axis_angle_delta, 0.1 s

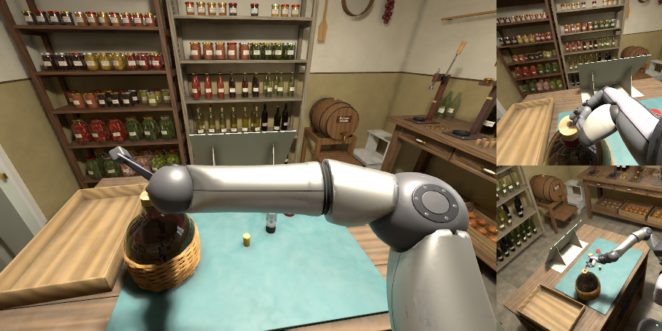R 556 115 276, 42 70 -58, 86 -51 -1, 0, tips 18 37 67, 15 39 104, 5 36 62, -9 34 56. Base. Camera 140 -18 537, 86 -17 -48, -19 -98 0

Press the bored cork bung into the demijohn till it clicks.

position: 0.4 0.8 -1.4; rotation: 0.60 -0.80 -0.02 0.1; thumb: 0.1 0.0 0.0; index: 0.0 0.0 0.0; middle: 0.0 0.0 0.0; ring: 0.0 0.0 0.0
base: 0.0 0.0 0.0
